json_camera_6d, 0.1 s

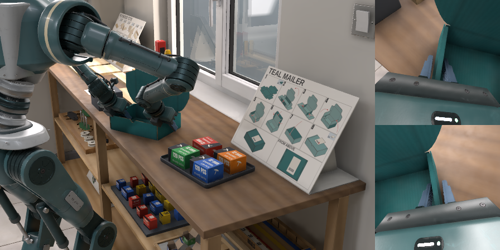R -63 7 1779, 37 49 79, 84 17 -51, 24. L -248 -31 1884, 36 50 79, 85 18 -50, 24. Base. Camera 669, -1 -93 -36
{"right": {"position": [-0.063, 0.007, 1.779], "rotation": [0.386, -0.852, 0.353, 0.845, 0.174, -0.506], "gripper": 0.024}, "left": {"position": [-0.248, -0.031, 1.884], "rotation": [0.388, -0.850, 0.356, 0.848, 0.177, -0.500], "gripper": 0.024}, "base": [0.000, 0.000, 0.000]}

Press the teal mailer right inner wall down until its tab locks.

{"right": {"position": [-0.063, 0.008, 1.780], "rotation": [0.385, -0.854, 0.350, 0.845, 0.173, -0.506], "gripper": 0.024}, "left": {"position": [-0.248, -0.029, 1.885], "rotation": [0.387, -0.850, 0.356, 0.848, 0.177, -0.499], "gripper": 0.024}, "base": [0.000, 0.000, 0.000]}
